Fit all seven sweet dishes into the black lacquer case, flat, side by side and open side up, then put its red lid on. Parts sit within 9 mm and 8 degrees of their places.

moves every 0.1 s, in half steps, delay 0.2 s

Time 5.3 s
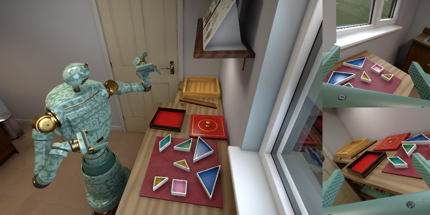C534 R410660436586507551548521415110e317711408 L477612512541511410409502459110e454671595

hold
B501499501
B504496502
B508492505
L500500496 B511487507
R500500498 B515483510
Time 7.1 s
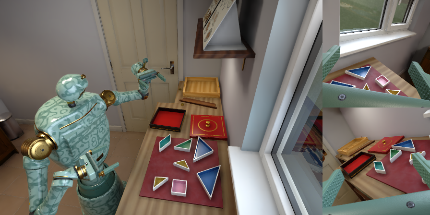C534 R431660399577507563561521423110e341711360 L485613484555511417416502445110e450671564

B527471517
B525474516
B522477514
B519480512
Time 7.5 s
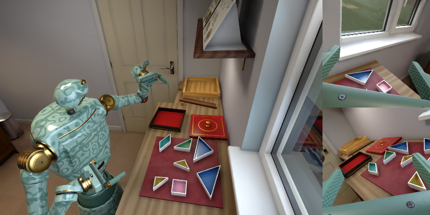C534 R440660386574507567565521427110e352711342 L489612474559511420419502441110e450671552

B516483510
B512487508
B508491505
B504495503
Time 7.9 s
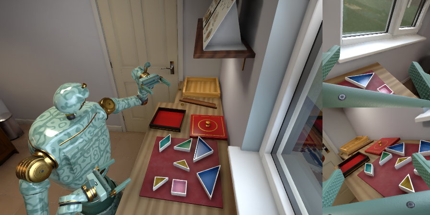C534 R446660379571507570567521429110e360711330 L492612468562511422421502438110e450671544

hold
hold
hold
hold
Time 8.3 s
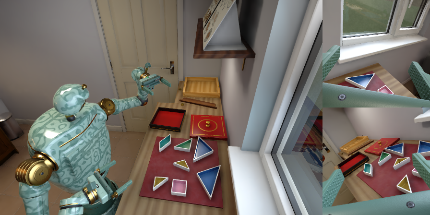C534 R447660377571507570568521429110e363711327 L492612467562510423422502438110e450671542

hold
L500506496502498502460
L501516488506494504460
L504538470511488511460
L509560452517484517500
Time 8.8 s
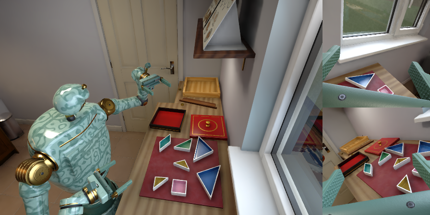C534 R447660377571507570568521429110e363711327 L493613466563511423422502437110e450670542

L513574441519482519500e512450505
L518582435519480521460e537460478
L518586431519480523460e561476449
L516584431517480523467
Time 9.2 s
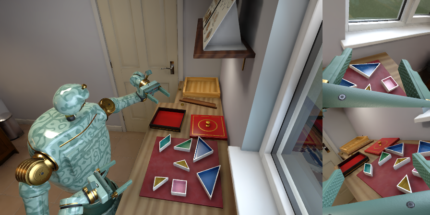C534 R447660377571507570568521429110e363711327 L495627455569529434431502428056e453660542

L512584433517480523500
L506582434517480523500
L497582438517482523500e548470430
L491582439515482525500e537444440
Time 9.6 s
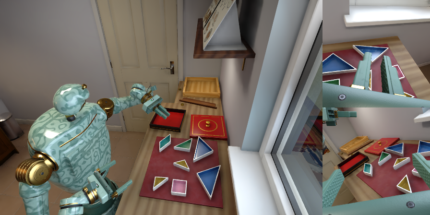C534 R447660377571507570568521429110e363711327 L498646441571549450442501418017e467658526

L489582445513480527500e533440440
L487584447513480527500e532454434
L481584447513482527500e528470423
L475582449511482527500e522476421
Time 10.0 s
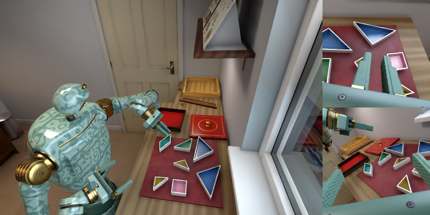C534 R447660377571507570568521429110e363711327 L497662429568564464453501412017e473649516

L466580454509480526500e518480425
L464580456509480526500e514482427
L462582456508482528500e508486422
L462578456506482528500e504492426
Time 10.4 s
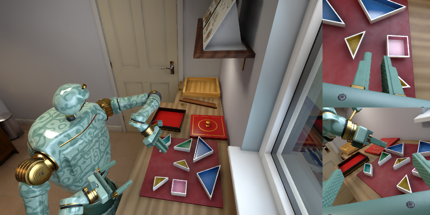C534 R447660377571507570568521429110e363711327 L492680418558579480467501406017e478644500

L464572458504482528500e502508432
L470564462503482526500e501528444
L481544475501488520500
L491522485501494512500
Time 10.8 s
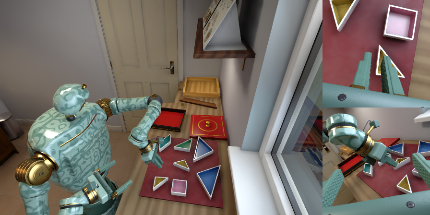C534 R447660377571507570568521429110e363711327 L484697409543590492481501402017e479642483

L496506496
L496502500500498502500
hold
hold
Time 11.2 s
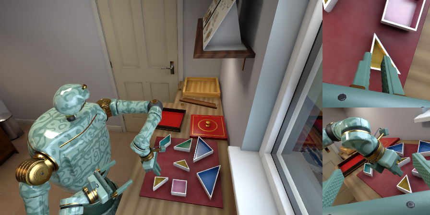C534 R447660377571507570568521429110e363711327 L482704405534594496487500401017e479647478

L502502504
L502506506
L502518508
L500532508
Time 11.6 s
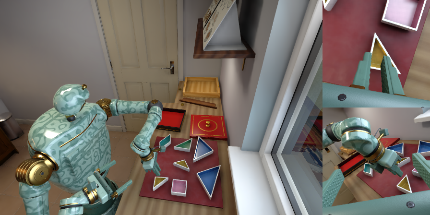C534 R447660377571507570568521429110e363711327 L482704405534594496488500401017e479647478

L500544506
L500548502
L500546500e498520496
L500538500e498506494
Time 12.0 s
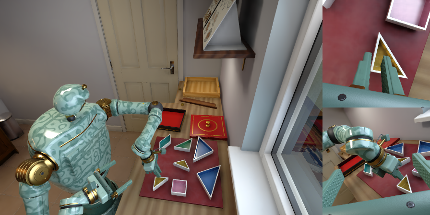C534 R447660377571507570568521429110e363711327 L482711407534594496488500401017e479651480

L498524500e500498498
L498510500e500502498
L500502500
L500500500
